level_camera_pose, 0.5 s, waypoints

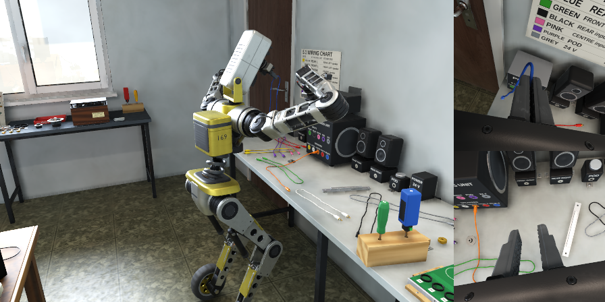R 414 360 1521, 49 82 28, 50 0 -87, 23. L 295 301 2275, 67 64 37, 49 0 -87, 2. Base. Camera 698, -1 33 95, 100 4 0
R604590630549582528550500413023 L574575819567564537549500413002 B500500500

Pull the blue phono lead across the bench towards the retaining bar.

L574575819567564537549500413000
